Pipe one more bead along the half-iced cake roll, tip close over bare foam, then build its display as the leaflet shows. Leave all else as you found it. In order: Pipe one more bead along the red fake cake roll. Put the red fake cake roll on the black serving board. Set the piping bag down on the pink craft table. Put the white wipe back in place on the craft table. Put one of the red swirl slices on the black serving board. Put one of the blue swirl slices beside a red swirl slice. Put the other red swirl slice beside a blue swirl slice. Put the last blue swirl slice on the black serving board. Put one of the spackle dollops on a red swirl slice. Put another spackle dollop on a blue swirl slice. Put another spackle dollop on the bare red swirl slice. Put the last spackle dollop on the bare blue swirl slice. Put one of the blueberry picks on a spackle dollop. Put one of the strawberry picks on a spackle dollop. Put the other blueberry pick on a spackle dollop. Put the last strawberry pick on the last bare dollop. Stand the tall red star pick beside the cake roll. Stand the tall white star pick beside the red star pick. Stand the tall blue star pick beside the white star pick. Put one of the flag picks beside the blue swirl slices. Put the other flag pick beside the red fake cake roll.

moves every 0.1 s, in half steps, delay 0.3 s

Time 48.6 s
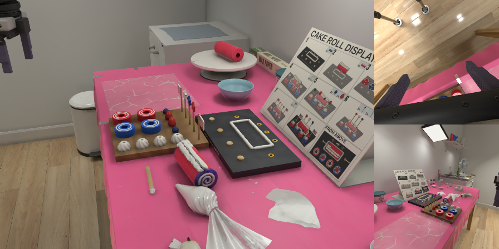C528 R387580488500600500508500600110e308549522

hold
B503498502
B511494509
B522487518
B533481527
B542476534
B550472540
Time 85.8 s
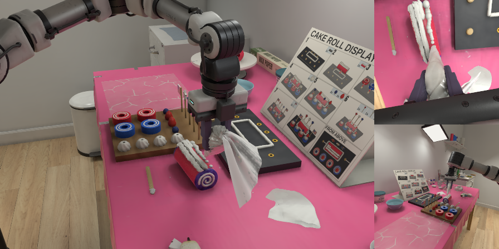C528 R514603418497600508592500538030e460532483

R501500497
hold
R501500496
R502500495
R502500495
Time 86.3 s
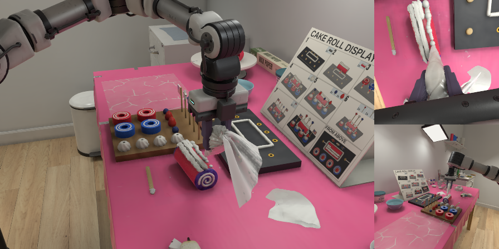C528 R515603418497600508592500538029e460532483

R502500495
R502498495
R502498495
R502500495
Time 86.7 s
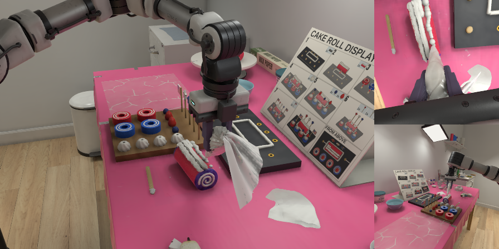C528 R515603417497600508592500538029e461532482

R502500493
R502500493
R502498495
R502500495
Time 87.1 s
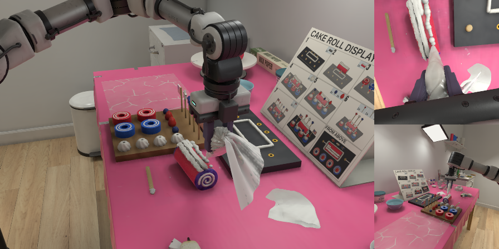C528 R515603416497600508592500538029e462532482

R502500495
R502500495
R502498495
R502500495
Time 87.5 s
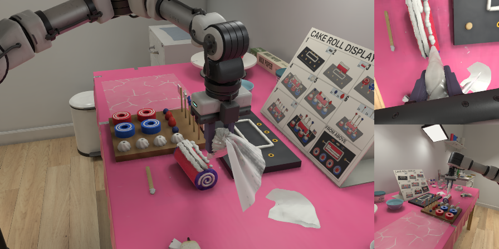C528 R516603414497600508592500538029e462533481

R502500493
R502500493
hold
R502500495e504492492
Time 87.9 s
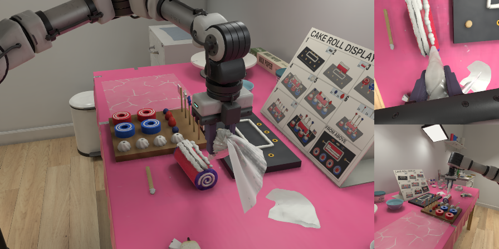C528 R516603413497600508592500538029e463533480

R502500495
R502498493500500500508
R502500495
R502500495
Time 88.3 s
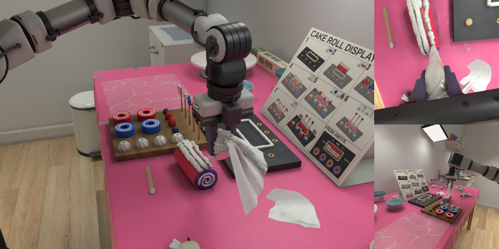C528 R517603412497600508592500538029e464533479

R502500495
hold
hold
hold
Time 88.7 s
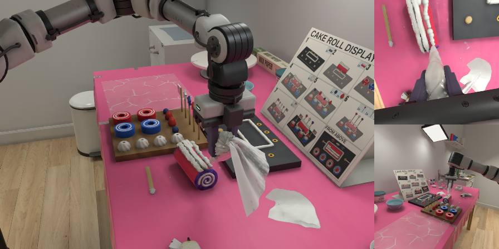C528 R517603411496600508592500538029e465532478

hold
hold
R502500499
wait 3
R500498500
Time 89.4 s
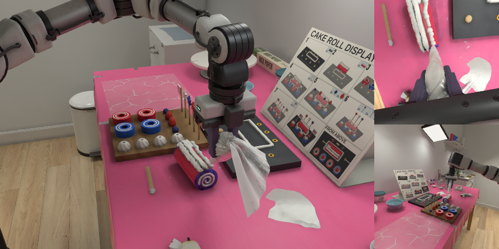C528 R517603411497600508592500538029e465532477

R500496500
R502494499
R500490500
R498482501505498502500
R494474500512496504500
R483482493522492509500
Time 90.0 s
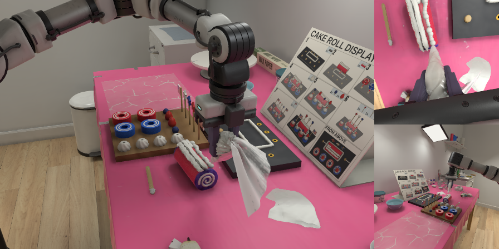C528 R518603411497600508592500538029e465532477

R471498489531488514500
R463516486534486517500e533488433
R464526488534488517500
R467532491534488517500
